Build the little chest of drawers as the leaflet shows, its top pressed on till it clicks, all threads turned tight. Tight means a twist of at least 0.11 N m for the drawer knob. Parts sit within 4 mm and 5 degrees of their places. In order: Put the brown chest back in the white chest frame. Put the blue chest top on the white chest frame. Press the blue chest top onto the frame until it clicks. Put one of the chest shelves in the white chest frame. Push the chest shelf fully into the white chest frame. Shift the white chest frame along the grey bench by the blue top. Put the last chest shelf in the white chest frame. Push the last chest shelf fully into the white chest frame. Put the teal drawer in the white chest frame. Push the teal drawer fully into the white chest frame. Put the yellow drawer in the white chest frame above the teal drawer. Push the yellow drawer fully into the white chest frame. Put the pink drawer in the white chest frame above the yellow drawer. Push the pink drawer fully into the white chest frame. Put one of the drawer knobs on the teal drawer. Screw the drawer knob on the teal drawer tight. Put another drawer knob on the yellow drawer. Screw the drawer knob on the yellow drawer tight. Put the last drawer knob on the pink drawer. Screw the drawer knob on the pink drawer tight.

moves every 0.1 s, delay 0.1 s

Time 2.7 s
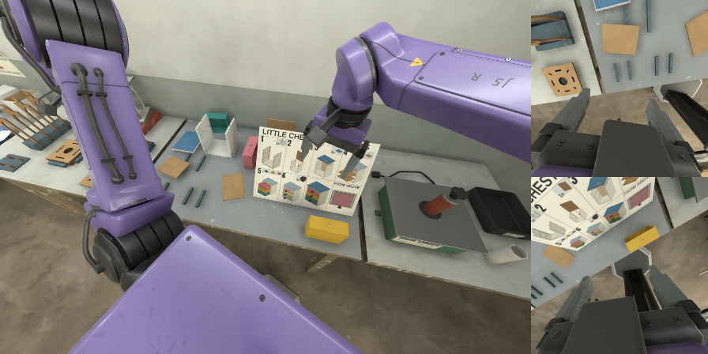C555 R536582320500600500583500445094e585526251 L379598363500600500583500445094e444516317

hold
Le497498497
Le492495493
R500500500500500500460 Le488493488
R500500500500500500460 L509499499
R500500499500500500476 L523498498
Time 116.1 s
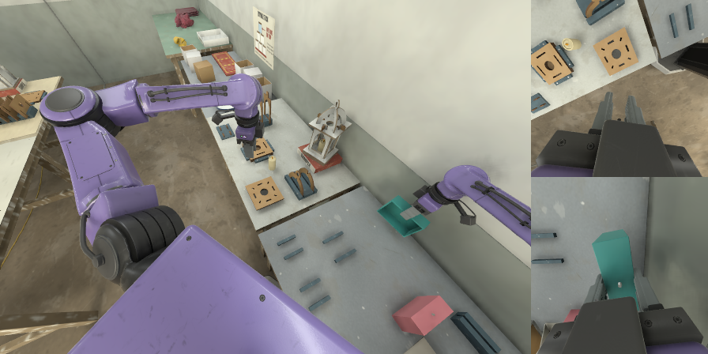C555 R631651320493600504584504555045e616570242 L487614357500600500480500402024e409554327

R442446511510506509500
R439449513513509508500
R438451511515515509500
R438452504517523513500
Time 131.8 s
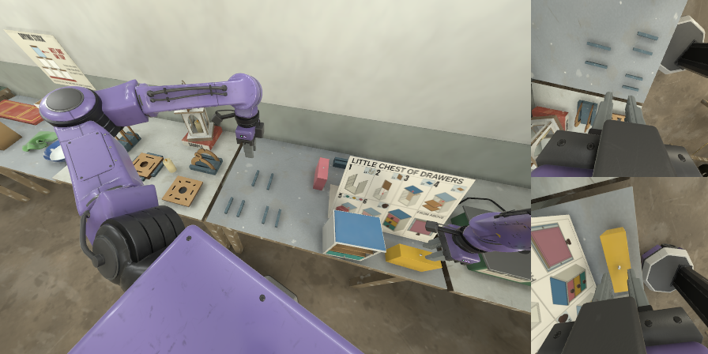C555 R638657286500600500473500404043e590539258 L487614357500600500480500402024e409554327

R500500500500500500510
hold
hold
R500502500
R500511500
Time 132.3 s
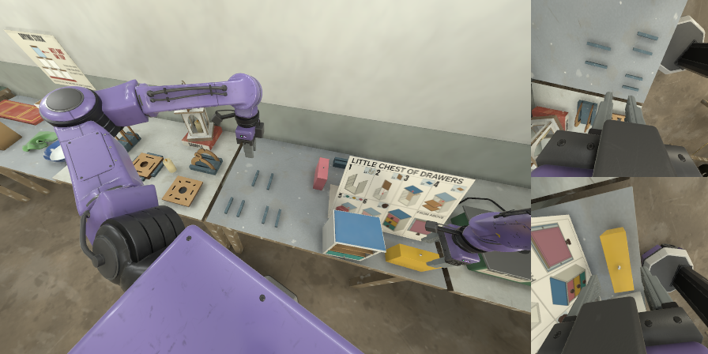C555 R637657286500600500473500404068e589539258 L487614357500600500480500402024e409554327

R501522499
R501531499
R501533500
R501528500
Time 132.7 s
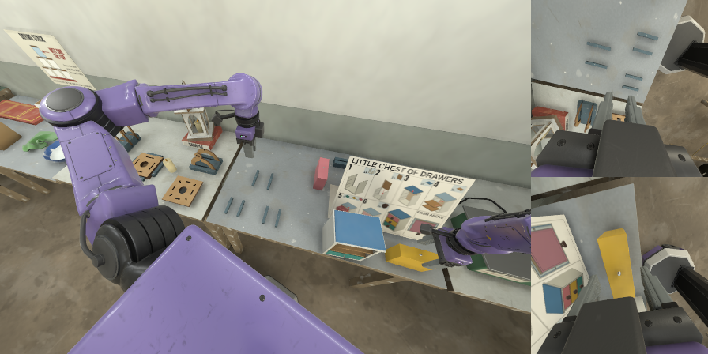C555 R638664286500600500473500404068e591543259 L487614357500600500480500402024e409555327

R500520500
R500511500
hold
hold
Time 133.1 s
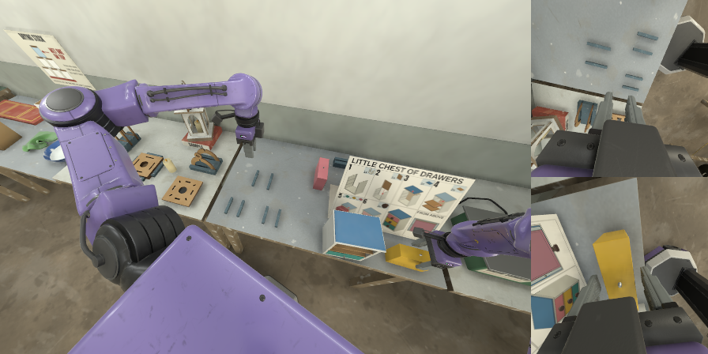C555 R638671286500600500473500404068e593549260 L487614357500600500480500402024e409555327

R500500499500501500500
hold
hold
R500500500500500500462
hold
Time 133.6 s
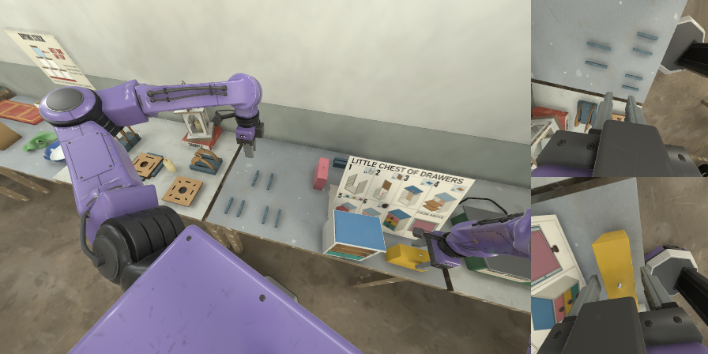C555 R638671286500600500472500404068e594549260 L487614357500600500480500402024e409554327

hold
R500500500
hold
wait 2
R500491499
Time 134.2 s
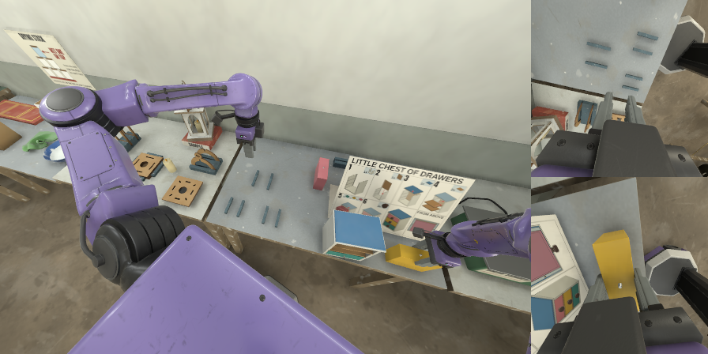C555 R638671286500600500472500404045e594550260 L487614357500600500480500402024e409554327

R499478499501500500500
R494471487507500498500
R484475469517499496500
R474484455524499495500
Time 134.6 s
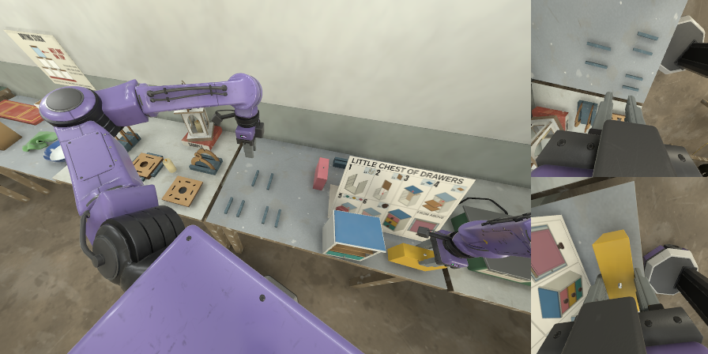C555 R637665284501600504472504404045e593544258 L487614357500600500480500402024e409554326

R469492451525498495500
R469497454524498496500
R468500456523498496500
R466501459524498495500e539541356
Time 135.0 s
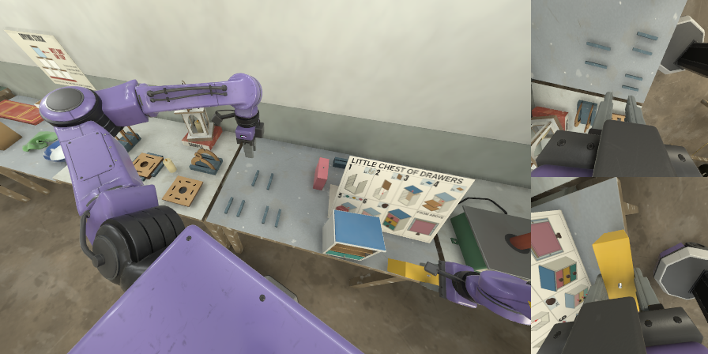C554 R628662269506595532475532409045e610532228 L487614358500600500479500402024e409555327

R462501462524498495500e516550367
R462502469523499495500e500549394
R464503476520499496500e492540426
R468503481517499496500e493525460
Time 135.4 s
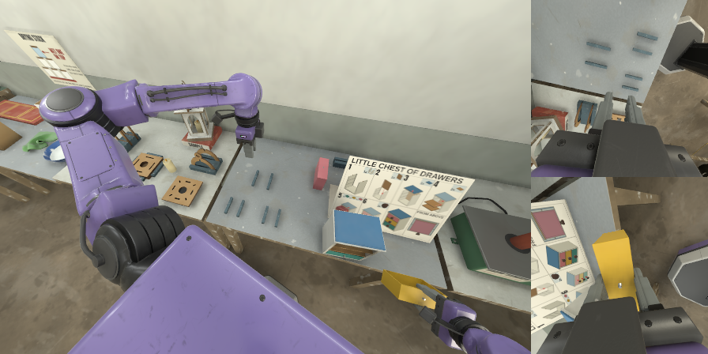C554 R617662256511582555479557420045e620545183 L487614358500600500479500402024e409555327

R470504481516498497500e496513480
R465505479518498496500e500516491
R455506477523498495500e505529494
R444507478527498494500e505550490
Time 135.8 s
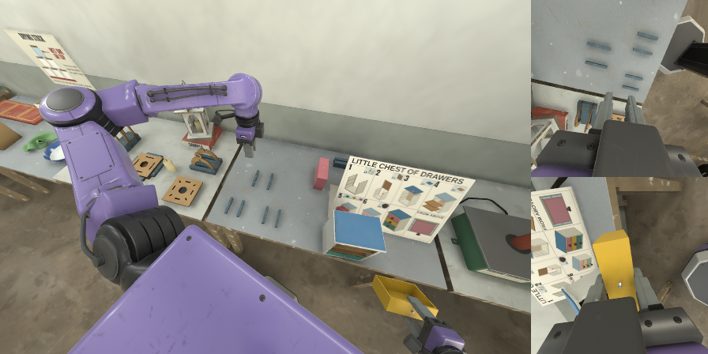C555 R607664248514570571483572433045e618552171 L487614357500600500480500402024e409554326

R434509482531497493500e498574480 Le500499500
R431511495533498492500
R432512513535499492500
R443510532534500492500
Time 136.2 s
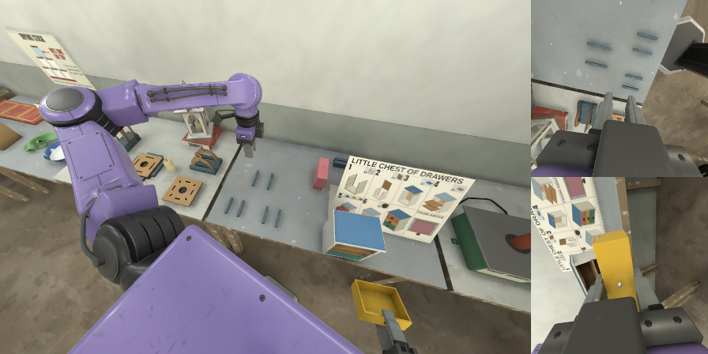C555 R586668244516540590490592461045e618574166 L487614357500600500480500402024e409554327

R459507549531499492500
R477504554525499493500
R492501548516499495500e468548504
R501500533e480527503
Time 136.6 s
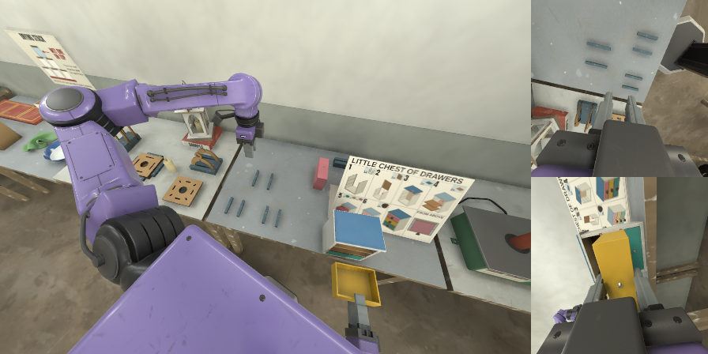C554 R573670258518505598498600495045e601606157 L487614358500600500480500402024e409554327

R503499518
hold
hold
hold
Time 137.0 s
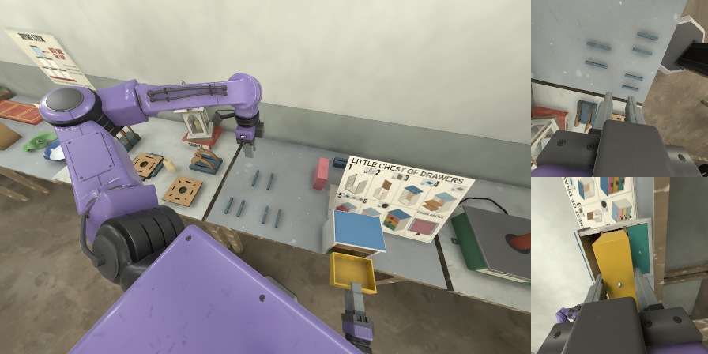C555 R573670264518502598500600498045e595612158 L487614357500600500480500402024e409554327

hold
hold
R502500504501500500500
R503500508
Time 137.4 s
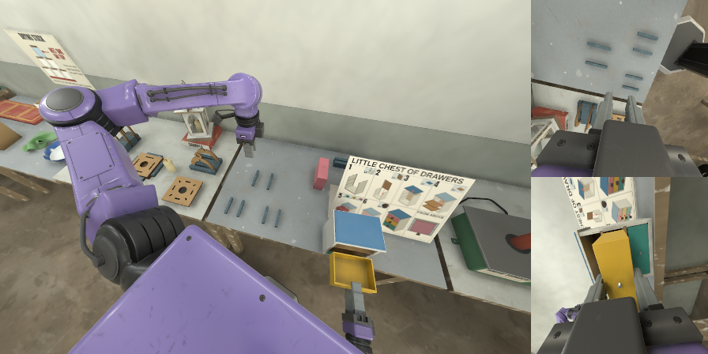C555 R573670265518502598500600498045e595612158 L487614357500600500480500402024e409554327

R504500512501499500500
R503500513e496506502
R503500514e493507501
R502500513e491508500
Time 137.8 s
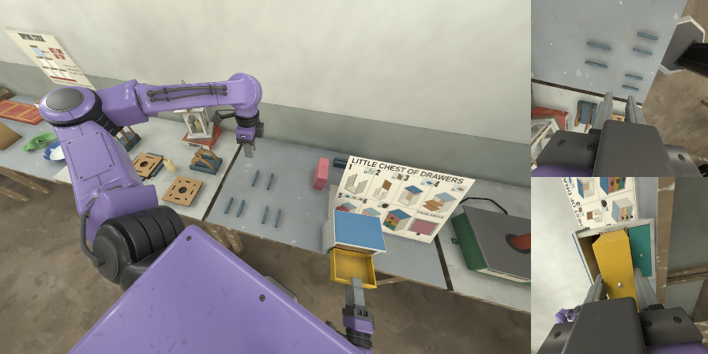C555 R574670268517501599500600499045e595614159 L487614357500600500480500402024e409554327

R502500509
hold
hold
hold
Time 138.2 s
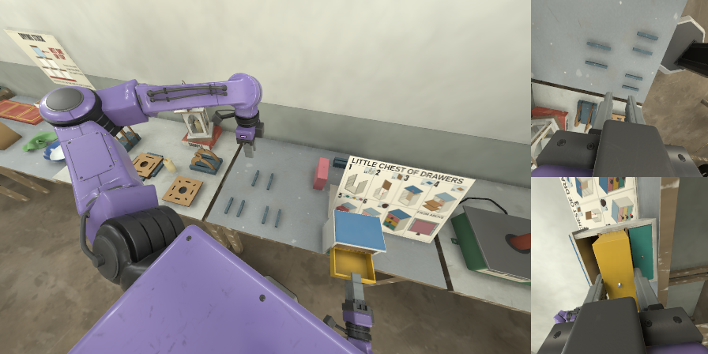C555 R574670271517501599500600499045e593616159 L487614357500600500480500402024e409554327

hold
R501499510
R503499520
R505499530e490517510
R506500532e486519509
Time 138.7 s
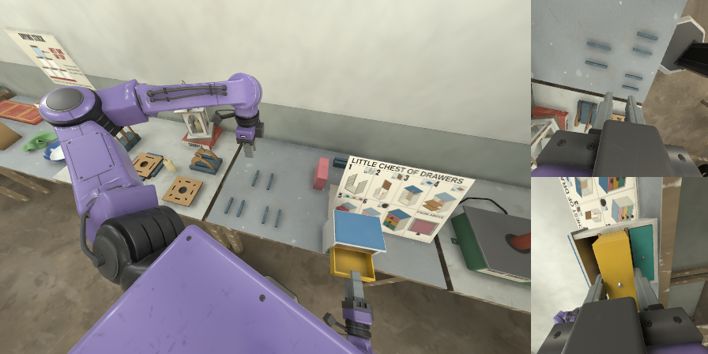C555 R575670274517501599500600499045e593617160 L487614357500600500480500402024e409554327

R506500532e486519511
R505500529
R504499520
hold
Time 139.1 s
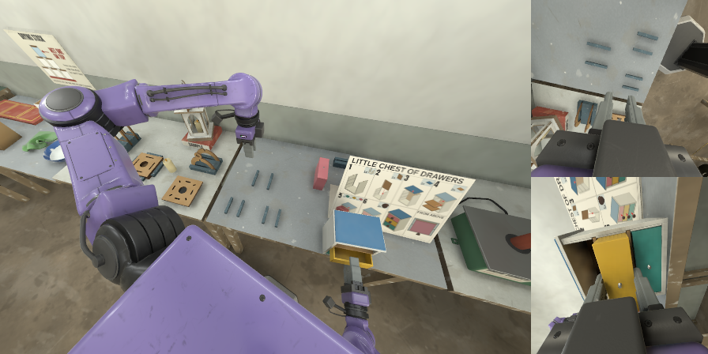C555 R577670284517501599500600499045e588623164 L487614357500600500480500402024e409554327

hold
hold
hold
R500500500500500500513
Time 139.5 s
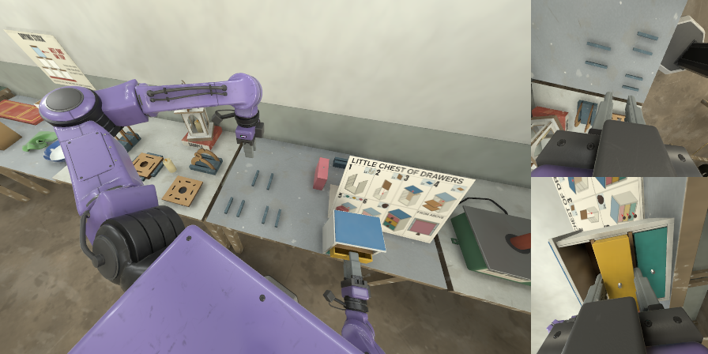C555 R577670287517501599500600499045e588624165 L487614357500600500480500402024e409554327

hold
hold
hold
R499500496
R498500490
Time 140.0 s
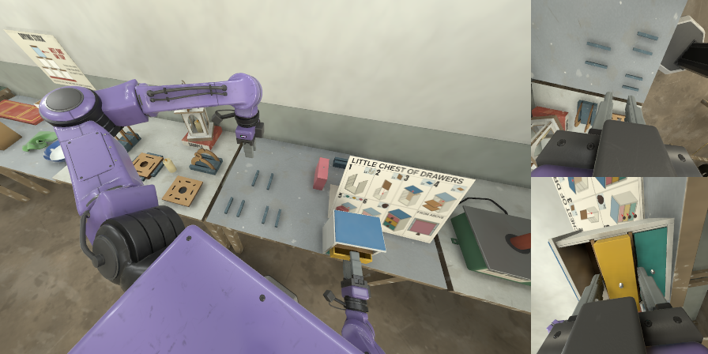C555 R577670287517501599500600499058e588624165 L487614357500600500480500402024e409554327

R497500484
R497500482
R497500484
hold
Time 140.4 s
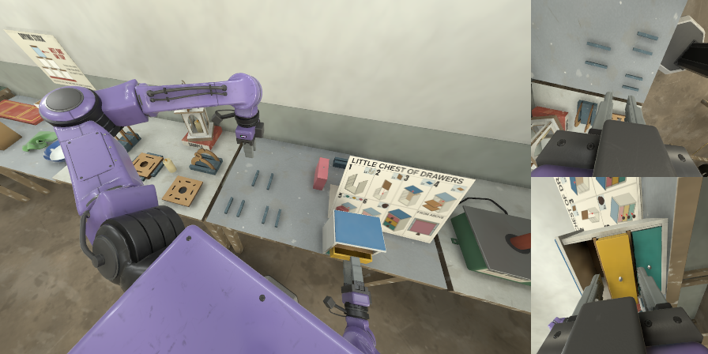C555 R576670282517501599500600499058e589622163 L487614357500600500480500402024e409554327

R499500496
hold
hold
R500500500500500500464
hold
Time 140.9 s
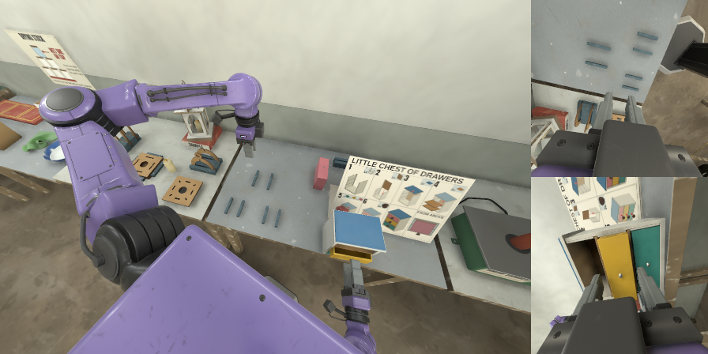C555 R576670281517501599500600499058e589621162 L487614357500600500480500402024e409554327

hold
hold
R500500502501500500500
R500501507501501500500
R501501513
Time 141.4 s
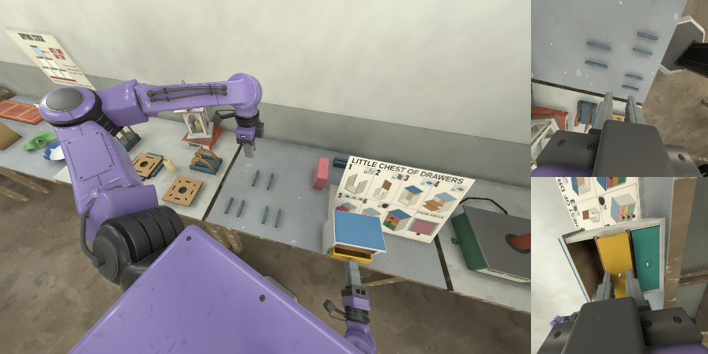C555 R576670281517501599500600499022e589621162 L487614357500600500480500402024e409554327

R503501519
R504500520
R503501517500500500500
R502500512
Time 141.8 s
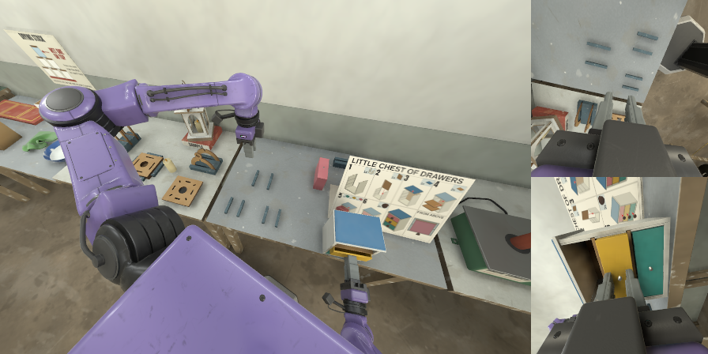C555 R577670286518500598500600500022e588624165 L487614357500600500480500402024e409554327

hold
hold
hold
hold
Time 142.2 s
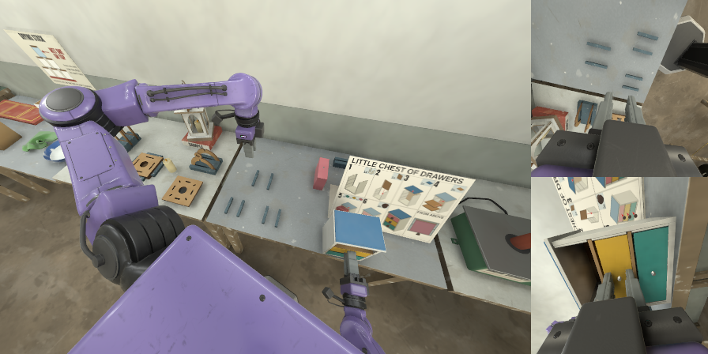C555 R577670289518500598500600500022e587626167 L487614357500600500480500402024e409554327

Re495501498
Re489503496
Re484504494
R498500491e487500489
R496500477e494491483
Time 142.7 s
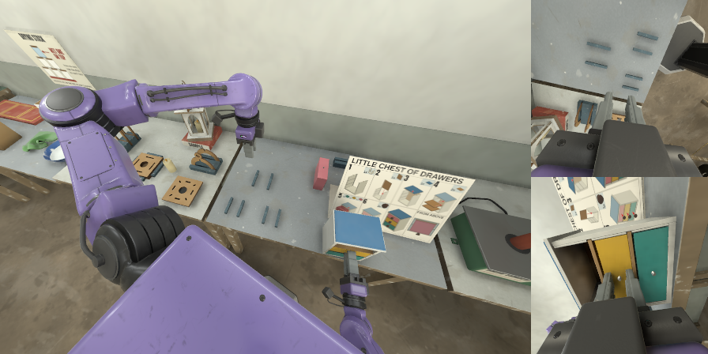C555 R577671289518500598500600500022e585627165 L487614357500600500480500402024e409554327

R506502465e508480480
R525503459e522471482
R548498466e534466489
R564488478e541463495
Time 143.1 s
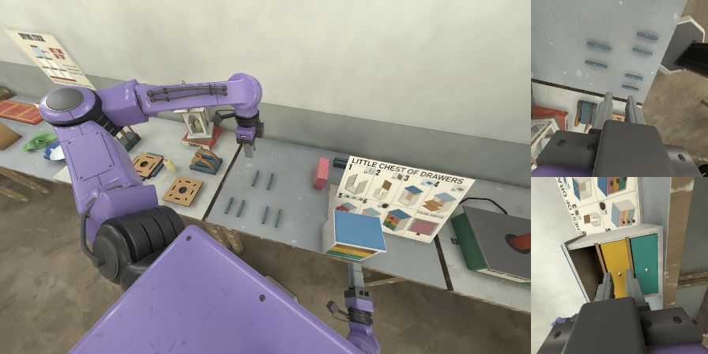C555 R581671278518500598500600500022e586622160 L487614357500600500480500402024e409554327

R568473495498500499500e543459498
R564458509493500497500e542453499
R548453517487500495500e533454498
R531457518483499493500e520462495
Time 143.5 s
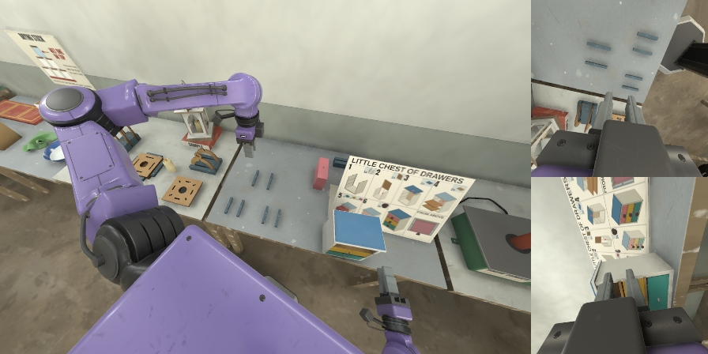C555 R602662276518504598501600496022e599608158 L487614357500600500480500402024e409554327

R518465517481499493500e507474491
R512468515482498493500e507477495
R510469513482497494500e523460508
R507472512482496494500e535446521
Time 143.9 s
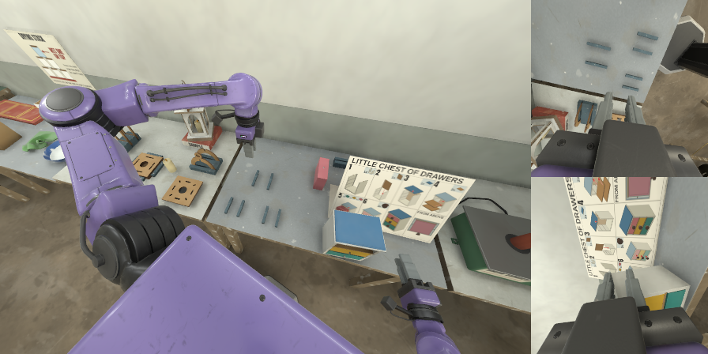C555 R610650282517523596510596475022e605597156 L487614357500600500480500402024e409554327

R504475512482496494500e533448524
R501477512482497494500
R500475511482497494500
R499473510482496494500
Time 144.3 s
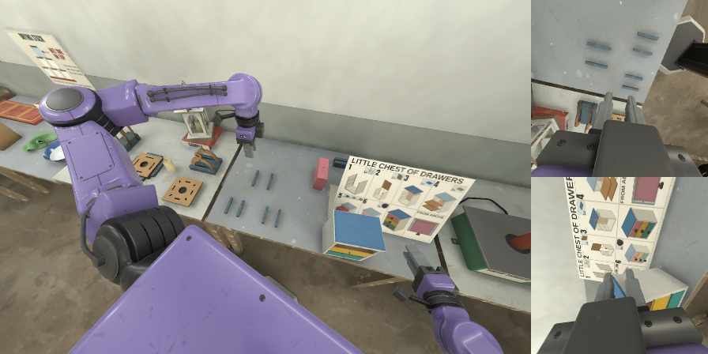C555 R611642285516541590518588457022e614581162 L487614357500600500480500402024e409554326

R497470510480494494500
R495468509478492494500
R492466509476491494500
R487463508473489494500
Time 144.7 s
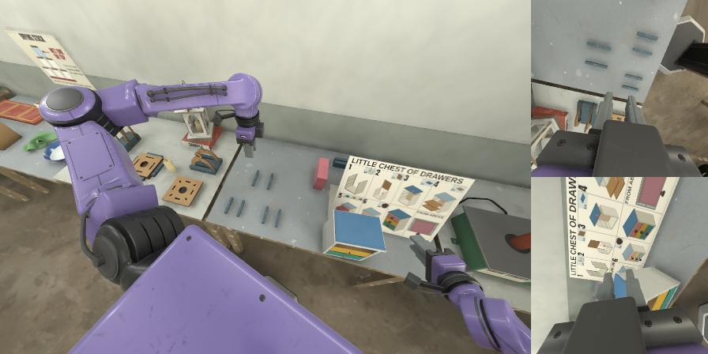C555 R611632289514559579527575439022e617577165 L487614357500600500480500402024e409554327

R477455505467486493500
R468449501463483493500
R465452497465483494500
R470462495472486496500
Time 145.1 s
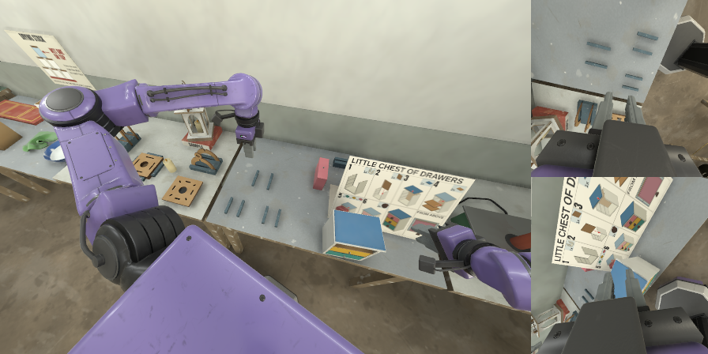C555 R603617291509583555543547423022e623567178 L487614357500600500480500402024e409554327

R481478495483491498500
hold
R499497498497499500500
hold
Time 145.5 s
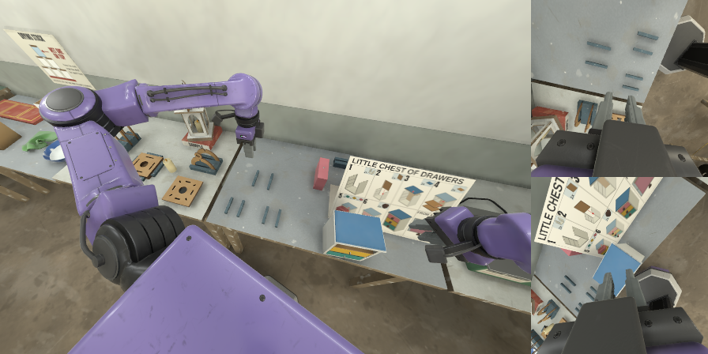C555 R597610289507592538552530420022e625556190 L487614357500600500479500402024e409554326

hold
hold
B503500505
B511500516
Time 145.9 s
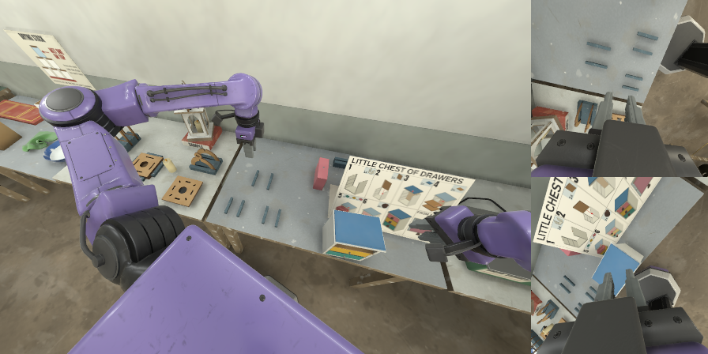C555 R597609289507592538552529420022e625555190 L487614357500600500480500402024e409554327

B521501532
L500501503 B531501548
R501502506 B539502560
L499502504 B545503568
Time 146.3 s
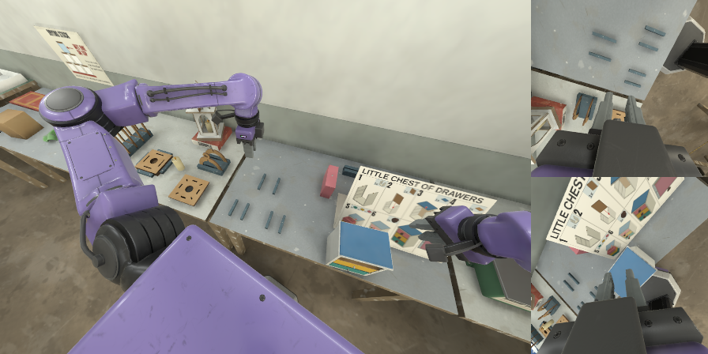C554 R597609289507592538552530420022e623555187 L487613358500600501480501402024e410555328

B549503576
R498500501 L498500500 B551504578
B551504577
B549503574
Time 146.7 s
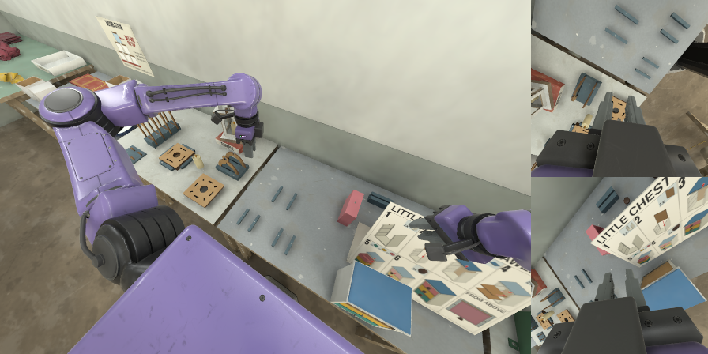C555 R597610289507592538552529420022e622555185 L487614358500600500480500402024e410555327

B544503565
B537502557
B528502545
R499498496 L499499497 B519501528
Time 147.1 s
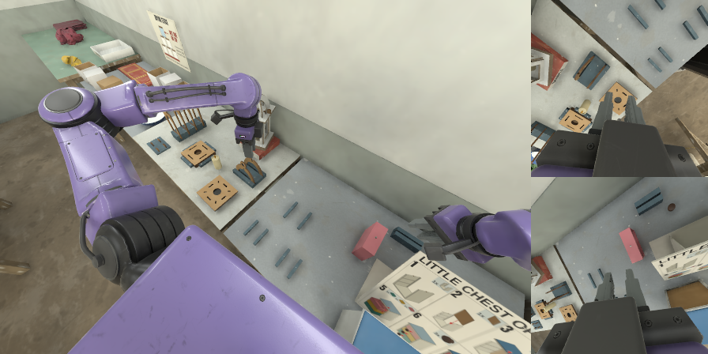C555 R597610289507592538552529420022e623555187 L487614357500600500480500402024e409555325

B509501513
R501499495 L502499497
hold
hold
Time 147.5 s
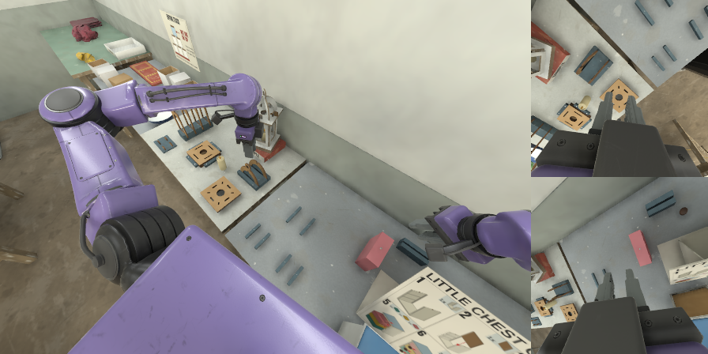C555 R597610289507592538552529420022e625555190 L487614357500600500479500402024e409555326

hold
hold
hold
hold
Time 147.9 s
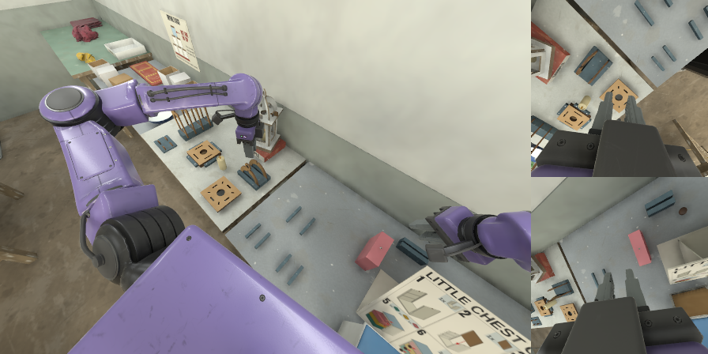C555 R597610289507592538552529420022e625555190 L487614357500600500480500402024e409554326

hold
hold
hold
hold
